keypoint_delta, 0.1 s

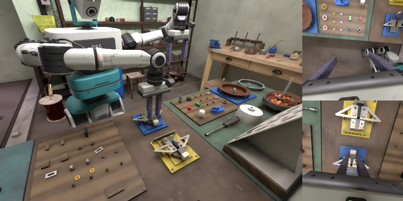R 21 388 507, 0 100 0, -88 0 -48, 29. L 154 226 842, 0 100 0, -74 0 -68, 128. Base. Camera 444, 1 52 85, 100 -2 0

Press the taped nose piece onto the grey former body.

R500500500475500486525500514 L500500500 B500500500
